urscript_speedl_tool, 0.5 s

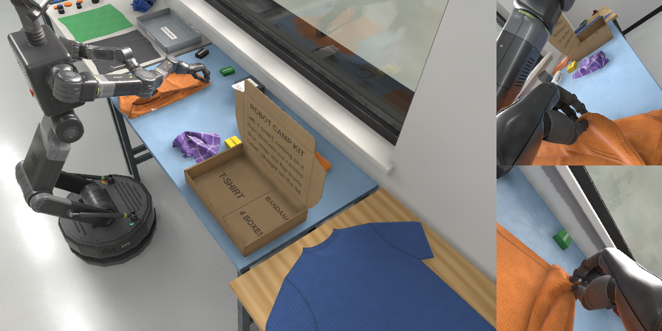R -222 1334 1839, 44 90 -2, 72 -33 61, 0, tips 17 46 121, 24 57 125, 4 53 124, -12 50 122, -27 52 109. L -482 1300 1674, 24 95 -20, -74 32 59, 0, tips 18 -43 123, 25 -59 126, 3 -55 125, -12 -50 122, -27 -52 109. Base. Camera 1385, 0 74 68, 100 -1 0

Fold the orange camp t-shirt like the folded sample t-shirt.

speedl(in_tool([-0.054, -0.002, 0.004, 0.12, -0.08, 0.01]), a=5) # right
rq_move(254) # right
set_thumb([0.000, 0.000, 0.000]) # right
set_index([0.000, 0.000, 0.000]) # right
set_middle([0.000, 0.000, 0.000]) # right
set_ring([0.000, 0.000, 0.000]) # right
set_little([0.000, 0.000, 0.000]) # right
speedl(in_tool([0.011, -0.102, 0.014, 0.16, -0.02, -0.05]), a=5) # left
rq_move(255) # left
set_thumb([0.000, 0.000, 0.000]) # left
set_index([0.000, 0.002, -0.001]) # left
set_middle([0.001, 0.003, 0.000]) # left
set_ring([0.000, 0.000, 0.000]) # left
set_little([0.000, 0.000, 0.000]) # left
set_base([0.000, 0.000, 0.000])
